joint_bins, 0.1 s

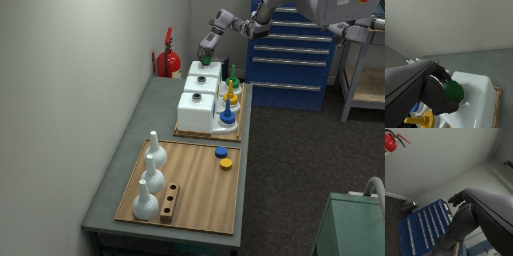R joints -47 32 135 137 30 -135, 309 -300 329, 56 -32 -77, 83 26 49, 96, tips 15 -12 123, 26 105 124, 5 106 125, -16 106 122, -40 102 103. L joints 31 -8 44 -40 -93 119, 524 299 226, 0 0 -100, 34 -94 0, 46, tips 15 -16 124, 23 -78 125, 5 -76 125, -12 -42 56, -28 -40 51. Torso joints 790. Base. Camera -1146 997 1234, 73 -27 -63, -36 -93 -1

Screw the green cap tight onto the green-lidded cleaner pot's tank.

128 128 128 128 128 128 255 128 128 128 128 128 128 128 128 128 128 128 128 128 128 128 129 128 126 128 129 129 82 128 128 128 128 128 128 128 128 128 128 128 128 128 128 128 128 128 128 128
